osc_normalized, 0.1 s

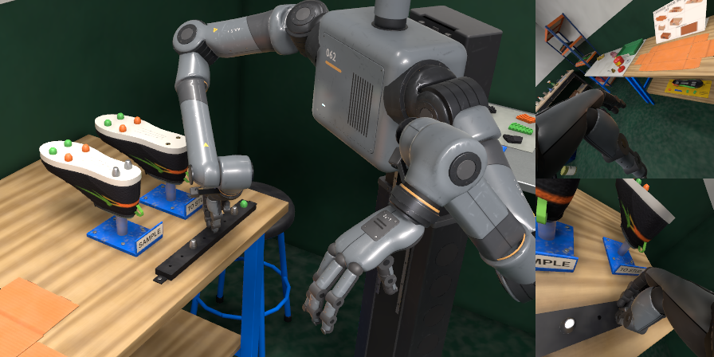R 296 -252 32, 1 0 -100, -16 -99 -1, 8, tips 17 33 123, 24 55 124, 6 59 124, -13 40 61. L 412 472 383, 0 0 -100, -100 0 0, 96, tips 17 13 122, 29 -106 123, 6 -107 125, -18 -107 121. Base. Camera 879 1078 978, -42 -77 -49, -89 45 5

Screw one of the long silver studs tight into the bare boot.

[0.000, -0.001, 0.019, 0.000, 0.000, 0.000, 1.00, 0.000, 0.000, 0.000, 0.000, 0.000, 0.000, 0.000, 0.000, 0.000, 0.000, 0.000, 0.000, 0.000, 0.000, 0.000, 0.000, 0.000, 0.000, -1.00, 0.000, 0.000, 0.000, 0.000, 0.000, 0.000, 0.000, 0.000, 0.000, 0.000, 0.000, 0.000, 0.000, 0.000, 0.000]
